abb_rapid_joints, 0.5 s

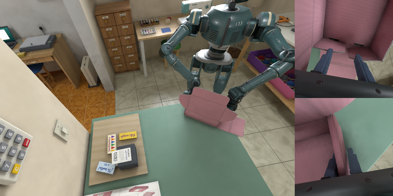R joints 77 26 -118 94 -135 59 -79, 494 -123 823, 42 -7 -90, -17 -99 -1, 19. L joints 88 19 -118 73 97 -63 -48, 525 111 885, 1 0 -100, -98 18 -1, 50. Torso joints 469. Base. Camera 1156 -134 1727, -57 -27 -78, -34 94 -8
T_ROB_R: MoveAbsJ [77.4,25.9,-118.0,94.1,-135.5,59.3,-78.9], vmax, fine, tool0;
T_ROB_R: g_MoveTo 19.1;
T_ROB_L: MoveAbsJ [88.5,18.7,-117.8,72.8,97.3,-62.5,-47.5], vmax, fine, tool0;
T_ROB_L: g_MoveTo 49.9;
Set_torso [468.6];
Set_base [0.0,0.0,0.0];

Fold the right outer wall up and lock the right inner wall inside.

T_ROB_R: MoveAbsJ [78.0,26.2,-118.0,92.5,-130.6,57.9,-82.8], vmax, fine, tool0;
T_ROB_R: g_MoveTo 22.3;
T_ROB_L: MoveAbsJ [86.7,17.4,-118.0,69.9,98.2,-63.2,-49.0], vmax, fine, tool0;
T_ROB_L: g_MoveTo 50.9;
Set_torso [466.5];
Set_base [0.0,0.1,0.0];
